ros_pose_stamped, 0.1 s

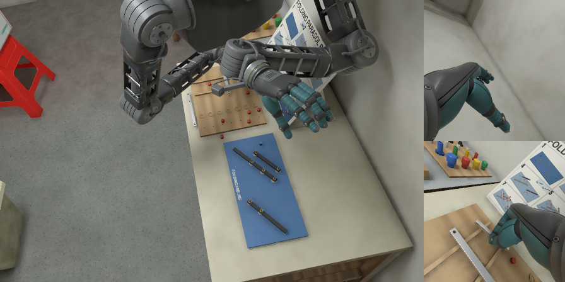R -137 114 41, -1 0 -100, 5 100 0, 0, tips 15 41 124, 17 52 126, 7 44 68, -10 41 60. L 446 -154 505, 84 0 -55, -55 0 -84, 96, tips 15 12 123, 21 -106 124, 4 -106 125, -13 -107 122. Base. Camera 702 -471 1048, -52 25 -82, 57 82 -11
right_pose: {position: {x: -0.1371, y: 0.1135, z: 0.0411}, orientation: {x: -0.023, y: -1.000, z: 0.000, w: 0.003}}
right_gripper: {position: 0.0000}
right_thumb: {thumb_x: 0.0147, thumb_y: 0.0410, thumb_z: 0.1243}
right_index: {index_x: 0.0167, index_y: 0.0520, index_z: 0.1255}
right_middle: {middle_x: 0.0065, middle_y: 0.0440, middle_z: 0.0679}
right_ring: {ring_x: -0.0101, ring_y: 0.0411, ring_z: 0.0601}
left_pose: {position: {x: 0.4461, y: -0.1542, z: 0.5049}, orientation: {x: -0.620, y: 0.624, z: -0.336, w: 0.335}}
left_gripper: {position: 0.0960}
left_thumb: {thumb_x: 0.0150, thumb_y: 0.0120, thumb_z: 0.1231}
left_index: {index_x: 0.0211, index_y: -0.1057, index_z: 0.1242}
left_middle: {middle_x: 0.0040, middle_y: -0.1062, middle_z: 0.1253}
left_ring: {ring_x: -0.0126, ring_y: -0.1069, ring_z: 0.1215}
base: {forward: 0.0000, left: 0.0000, turn_left: 0.000}

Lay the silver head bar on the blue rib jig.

right_pose: {position: {x: -0.1369, y: 0.1216, z: 0.0411}, orientation: {x: -0.023, y: -1.000, z: 0.000, w: 0.003}}
right_thumb: {thumb_x: 0.0150, thumb_y: 0.0456, thumb_z: 0.1223}
right_index: {index_x: 0.0178, index_y: 0.0479, index_z: 0.1246}
right_middle: {middle_x: 0.0065, middle_y: 0.0440, middle_z: 0.0683}
right_ring: {ring_x: -0.0101, ring_y: 0.0412, ring_z: 0.0598}
left_pose: {position: {x: 0.4461, y: -0.1543, z: 0.5049}, orientation: {x: -0.620, y: 0.624, z: -0.337, w: 0.335}}
base: {forward: -0.0002, left: 0.0001, turn_left: 0.000}
